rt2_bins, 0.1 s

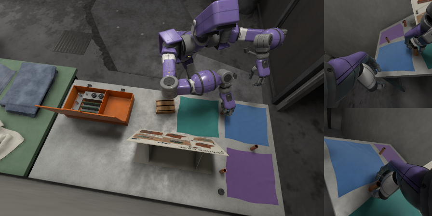R 535 -25 54, 0 0 -100, 100 0 0, 32, tips 15 23 124, 24 70 125, 7 71 126, -10 40 66. L 468 172 152, 0 0 -100, -100 7 0, 33, tips 15 -23 124, 24 -70 125, 6 -71 125, -10 -40 66. Base. Camera 816 -555 955, -42 18 -89, 38 92 1

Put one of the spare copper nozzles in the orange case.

0 128 128 128 128 128 128 178 128 130 128 128 126 127 128 126 128 128 128 128 128 128 128 128 128 128 169 128 128 128 128 128 128 128 128 128 128 128 128 128 128 128
